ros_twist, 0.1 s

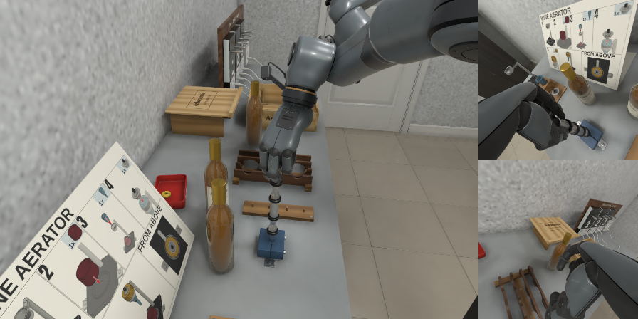R 411 -425 266, 23 12 -96, 44 -90 -1, 23, tips 17 19 108, 26 74 109, 6 44 75, -13 40 66. L 501 -116 231, -8 -15 -99, -51 -84 17, 11, tips 17 -33 123, 25 -60 124, 6 -60 125, -13 -40 64. Camera 586 443 616, -1 -84 -54, -100 1 1

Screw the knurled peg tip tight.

right_twist: {linear: {x: 0.000, y: 0.000, z: 0.000}, angular: {x: 0.00, y: 0.00, z: 0.00}}
right_gripper: {position: 0.023}
right_thumb: {thumb_x: 0.000, thumb_y: 0.000, thumb_z: 0.000}
right_index: {index_x: 0.000, index_y: 0.000, index_z: 0.000}
right_middle: {middle_x: 0.000, middle_y: 0.000, middle_z: 0.000}
right_ring: {ring_x: 0.000, ring_y: 0.000, ring_z: 0.000}
left_twist: {linear: {x: -0.001, y: 0.001, z: -0.004}, angular: {x: 0.02, y: 0.00, z: -1.53}}
left_gripper: {position: 0.000}
left_thumb: {thumb_x: 0.002, thumb_y: -0.025, thumb_z: -0.016}
left_index: {index_x: 0.000, index_y: 0.016, index_z: -0.006}
left_middle: {middle_x: 0.000, middle_y: 0.017, middle_z: -0.011}
left_ring: {ring_x: 0.000, ring_y: 0.000, ring_z: -0.011}
